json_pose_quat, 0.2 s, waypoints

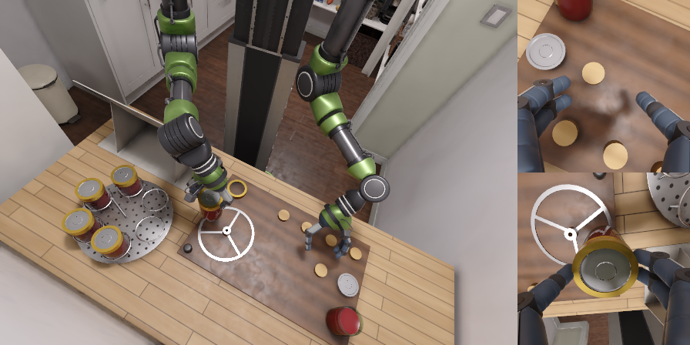R 405 -3 159, 0 0 -100, -22 -98 0, 63, tips 0 -40 145, 12 40 147, -12 41 147. L 421 361 90, 54 7 -84, 14 -99 0, 74, tips 0 46 145, 12 -45 146, -12 -45 146. Base. Camera 703 122 800, -56 -2 -83, -26 95 15
{"right": {"position": [0.405, -0.003, 0.159], "rotation": [0.002, -0.994, 0.109, -0.001], "gripper": 0.063, "thumb": [0.000, -0.040, 0.145], "index": [0.012, 0.040, 0.147], "middle": [-0.012, 0.041, 0.147]}, "left": {"position": [0.421, 0.361, 0.090], "rotation": [0.020, -0.957, -0.066, -0.282], "gripper": 0.074, "thumb": [0.000, 0.046, 0.145], "index": [0.012, -0.045, 0.146], "middle": [-0.012, -0.045, 0.146]}, "base": [0.000, 0.000, 0.000]}

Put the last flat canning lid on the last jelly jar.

{"right": {"position": [0.410, -0.076, 0.160], "rotation": [-0.005, -0.995, 0.096, 0.000], "gripper": 0.048, "thumb": [0.000, -0.011, 0.138], "index": [0.012, 0.016, 0.142], "middle": [-0.012, 0.016, 0.142]}, "left": {"position": [0.457, 0.427, 0.083], "rotation": [0.034, -0.963, -0.240, -0.116], "thumb": [0.000, 0.047, 0.145]}}
